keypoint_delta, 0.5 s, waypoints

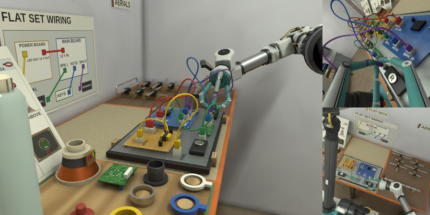R 168 229 788, -30 40 -86, 1 91 42, 7, tips 0 -7 199, 14 6 200, -6 4 200. Base. Camera 1042, 0 29 96, 100 -1 0

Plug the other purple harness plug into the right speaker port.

R501504496500507502500495497t500502500i487496496m507499498 B500500500
